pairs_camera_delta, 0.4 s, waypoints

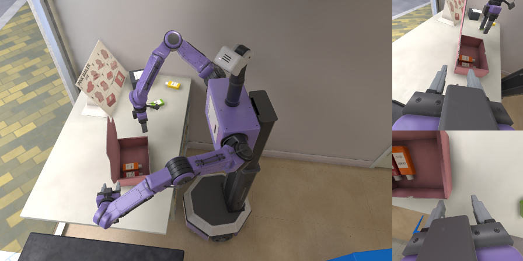R -294 -25 1603, 0 70 72, -31 -68 66, 64. L -379 252 1288, -15 -38 91, 99 -10 13, 50. Base. Camera 1394, 5 -61 -79

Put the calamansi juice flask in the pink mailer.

R: position x=+5 y=-125 z=+100 rotation rx=-2.0 ry=-8.8 rz=-2.4 | L: position x=+0 y=+0 z=+0 rotation rx=-0.1 ry=+0.0 rz=+0.0 | base forward=+0 left=+0 turn_left=+0.0
